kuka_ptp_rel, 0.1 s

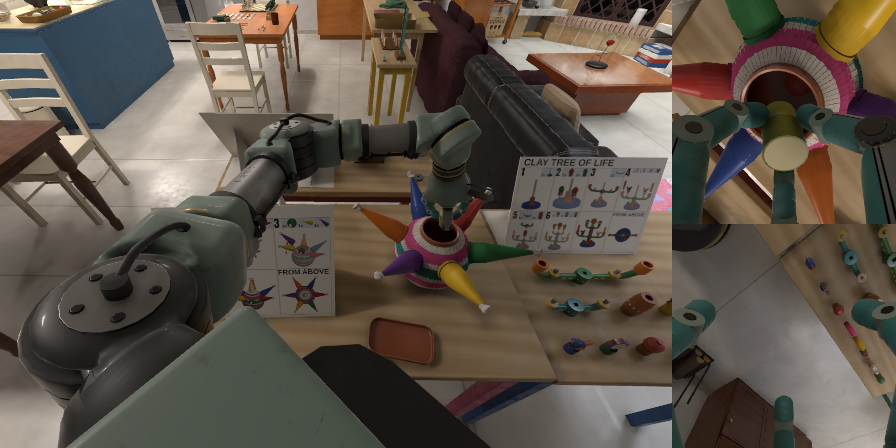R joints 122 23 -119 64 -93 111 -159, 592 -205 464, -1 0 -100, 91 -41 -1, 110, tips 0 -63 147, 55 31 147, -54 31 147. L joints 76 36 -75 89 -137 98 -129, 603 183 236, 23 -14 -96, -85 -51 -13, 27, tips 0 19 146, 19 -11 146, -21 -12 146. Torso joints 445. Base. Head 43 47. Camera 86 55 720, 50 46 -73, 68 -73 0

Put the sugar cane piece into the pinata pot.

R: GRIP(110.2)
L: PTP_REL {A1 -0.96, A2 -0.10, A3 0.07, A4 -0.66, A5 -0.39, A6 -1.25, A7 0.60}
L: GRIP(12.3)
